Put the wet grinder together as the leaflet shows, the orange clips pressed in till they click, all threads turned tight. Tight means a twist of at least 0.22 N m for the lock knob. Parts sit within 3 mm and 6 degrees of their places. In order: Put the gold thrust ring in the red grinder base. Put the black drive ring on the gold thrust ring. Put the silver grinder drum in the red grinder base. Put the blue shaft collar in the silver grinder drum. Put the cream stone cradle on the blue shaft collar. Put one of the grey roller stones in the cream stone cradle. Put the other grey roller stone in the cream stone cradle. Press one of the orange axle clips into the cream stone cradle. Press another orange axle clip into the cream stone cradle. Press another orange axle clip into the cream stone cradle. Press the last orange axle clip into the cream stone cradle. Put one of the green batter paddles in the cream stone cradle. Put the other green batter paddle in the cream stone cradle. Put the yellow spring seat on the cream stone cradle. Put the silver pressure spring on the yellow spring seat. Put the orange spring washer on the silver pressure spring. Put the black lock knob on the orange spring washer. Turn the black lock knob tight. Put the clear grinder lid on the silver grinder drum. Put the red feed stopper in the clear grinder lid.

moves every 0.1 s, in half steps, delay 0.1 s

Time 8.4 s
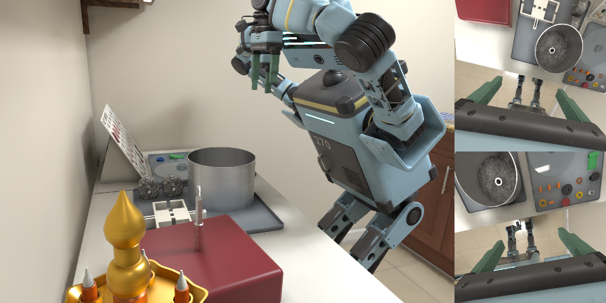C516 R532529557500600501468499595110e520503626 L527515488500600500469500595110e574490435

hold
R500494500e493502495 L500494500e488508498
R502480500e484502487 L502480500e472518498
R502466500e482494483 L502464500e472506500
R502454500500500502500e485482481 L502452500500500502500e489478506
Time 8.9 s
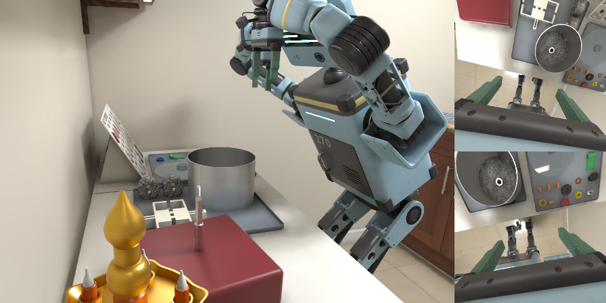C516 R532524557500600501469499595110e518503624 L527511488500600500469500595110e570492435

R502448500e490474484 L502448500e503460509
R502454500e496472489 L502454500e505458507
R500458500e501466496 L500458502e505458507
R500462500e504462501 L500462500e505458505
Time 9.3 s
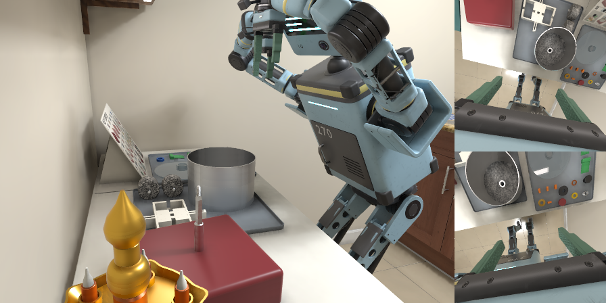C516 R533515557499600500469499595110e517498622 L528501488499600500469500595110e571485436

R500462500e506460501 L500462500e506460503
R498466500e508462503 L498468500e506462503
R496482499500500498500e505472507 L496484499500500498500e504470499
R496498499 L494500497e498490498
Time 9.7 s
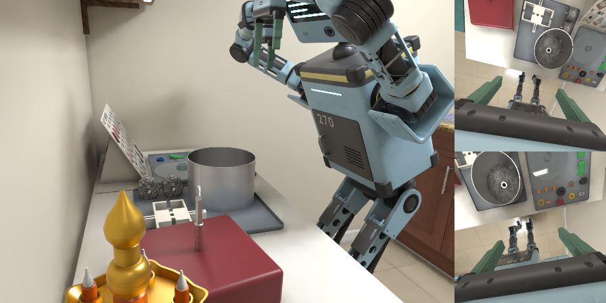C516 R532507557499600500469499595110e518489622 L527493488499600500469500595110e572476437

hold
hold
hold
hold
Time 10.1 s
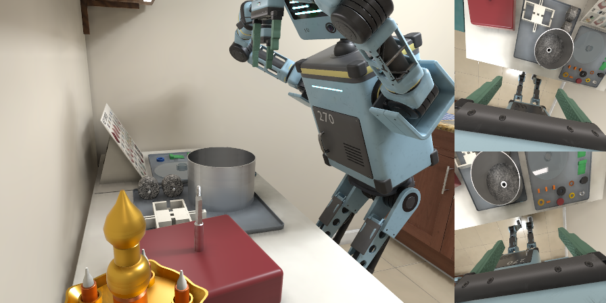C516 R532507557500600501469499595110e518489623 L527494487500600500469500595110e572475437

R496508501498496502460 L505506495500500500460
R488522502497492504460e505506519 L508516487500498500460e515498480
R479540503495488505460e512508536 L516532474500496500460e528498464
R473558506491482509472e514518551 L528546464500496500460e533512446
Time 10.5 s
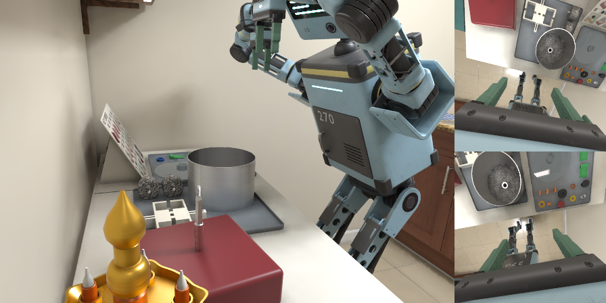C516 R530511557498600499465500594081e518489624 L528497486500600500468500595083e573475435

R462580508486474512500e511546558 L536564451500496500460e535532431
R454596511484470514500e508570562 L540576441500496500473e540544423
R457602514484470514500e512578565 L540580439500494500500e544550426
R463600514483470516500e520580564 L542574442502494500500e549546433
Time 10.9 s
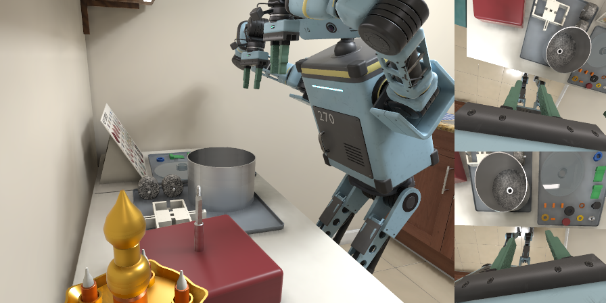C516 R520533560490598486444506583060e522503640 L537514473499600500464500593034e584483416

R471604518483468516500 L544578440500494498500e550552437
R477610521481466515500 L545582436500494500500e558554440
R482614523481466515500 L545586434500494500500e568554444
R488614526481466517500 L547584434500494500500
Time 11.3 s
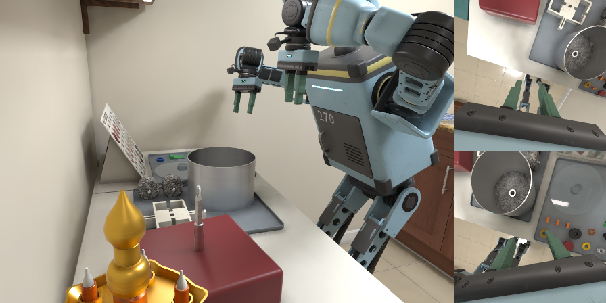C516 R515554563485595472427508568060e528516652 L546530461499600500461500592034e593492406

R496614528483466518500 L547586434500494498500
R501612531483468516500 L547586434500494500500
R509612532483470516500 L545586434500494500500
R513608534483470516500 L545582436500494500500
